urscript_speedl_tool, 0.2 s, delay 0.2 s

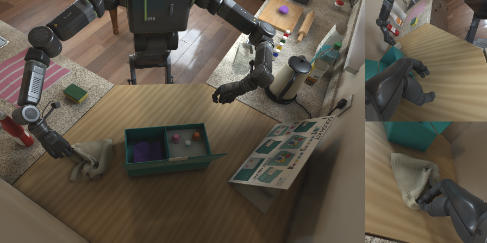R -365 972 413, 6 100 -4, 80 -7 -59, 0, tips 16 42 125, 27 49 125, 8 52 126, -9 40 58, -21 40 53. L 298 865 666, 0 100 0, 100 0 -4, 46, tips 15 -16 124, 24 -77 125, 6 -77 125, -10 -40 66, -21 -39 60. Base. Camera 988, 10 85 52, 99 -12 0

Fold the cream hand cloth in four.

speedl(in_tool([-0.002, 0.005, -0.015, 0.00, 0.00, 0.00]), a=5) # right
rq_move(255) # right
set_thumb([0.000, 0.000, 0.000]) # right
set_index([0.000, 0.000, 0.000]) # right
set_middle([0.000, 0.000, 0.000]) # right
set_ring([-0.001, 0.007, -0.004]) # right
set_little([-0.002, 0.005, -0.004]) # right
speedl(in_tool([0.000, 0.000, 0.000, 0.00, 0.00, 0.00]), a=5) # left
rq_move(134) # left
set_thumb([0.000, 0.000, 0.000]) # left
set_index([0.000, 0.000, 0.000]) # left
set_middle([0.000, 0.000, 0.000]) # left
set_ring([0.000, 0.000, 0.000]) # left
set_little([0.000, 0.000, 0.000]) # left
set_base([0.000, 0.000, 0.00])
